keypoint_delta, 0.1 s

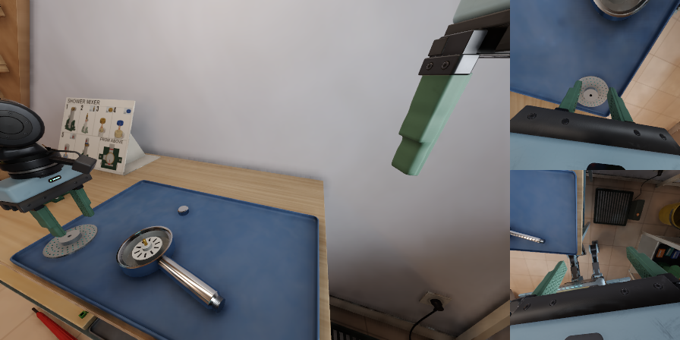R 192 61 132, 0 100 0, 100 0 0, 110. L -390 270 269, 0 100 -1, -18 -1 -98, 47. Base. Camera 347, 0 48 88, 100 0 0

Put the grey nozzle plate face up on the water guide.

R500500500 L464514507498500500498500500 B500500500
